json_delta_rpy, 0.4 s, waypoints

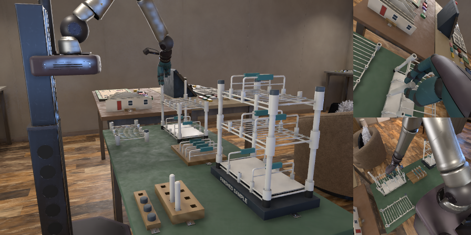R 490 183 322, 0 0 -100, 15 99 0, 7, tips 15 34 124, 24 55 126, 6 57 126, -10 43 56, -22 42 50. Base. Camera 83 -1282 481, 31 92 -23, 95 -32 -1

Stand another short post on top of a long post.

{"arm": {"position": {"x": 44.3, "y": 171.2, "z": 30.9}, "rotation": {"roll": 0.2, "pitch": 0.2, "yaw": 15.0}, "grip": 0.00, "thumb": {"thumb_x": 0.9, "thumb_y": 11.5, "thumb_z": -3.7}, "index": {"index_x": -1.8, "index_y": -5.3, "index_z": -2.1}, "middle": {"middle_x": -0.3, "middle_y": -6.9, "middle_z": -3.0}, "ring": {"ring_x": -0.1, "ring_y": 0.2, "ring_z": -0.1}, "little": {"little_x": 0.4, "little_y": 0.0, "little_z": -0.1}}, "base": {"forward": -0.1, "left": -0.1, "turn_left": 0.0}}
